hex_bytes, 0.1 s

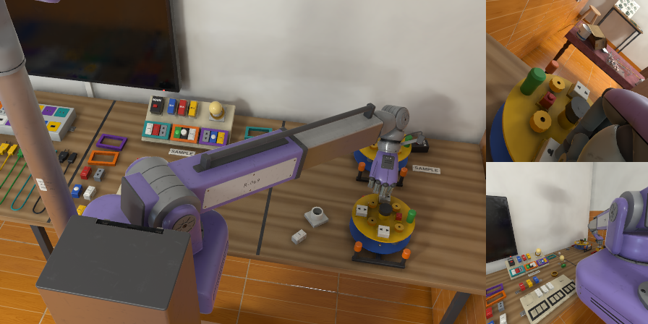R 416 1203 1026, 0 100 -1, -22 -1 -98, 0, tips 21 45 80, 18 48 119, 6 37 87, -9 31 78, -20 32 71. Base. Camera 1312, 0 72 69, 100 0 0

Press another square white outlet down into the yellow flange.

7FF806821800800800FFF800800800800800800800800800800800800800800800800800800
